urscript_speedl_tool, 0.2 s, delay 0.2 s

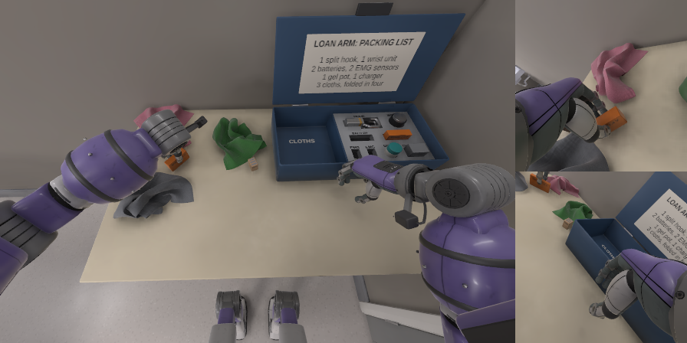R 235 441 203, 0 100 1, -43 -1 90, 38, tips 15 20 125, 24 74 125, 6 73 126, -10 40 66. L -250 489 333, 0 100 0, 79 -1 -62, 17, tips 15 -32 124, 24 -64 125, 6 -64 125, -10 -40 60. Base. Head 0 60. Camera 1284, 0 87 50, 100 0 0

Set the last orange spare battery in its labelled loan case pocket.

speedl(in_tool([0.000, 0.000, 0.000, 0.00, 0.00, 0.00]), a=5) # right
rq_move(154) # right
set_thumb([0.000, 0.000, 0.000]) # right
set_index([0.000, 0.000, 0.000]) # right
set_middle([0.000, 0.000, 0.000]) # right
set_ring([0.000, 0.000, 0.000]) # right
speedl(in_tool([0.001, 0.004, -0.100, 0.00, 0.00, 0.02]), a=5) # left
rq_move(250) # left
set_thumb([0.000, 0.000, 0.000]) # left
set_index([0.000, 0.000, 0.000]) # left
set_middle([0.000, 0.000, 0.000]) # left
set_ring([0.000, -0.001, -0.005]) # left
set_base([0.000, 0.000, 0.00])
set_head([0.00, 0.00])
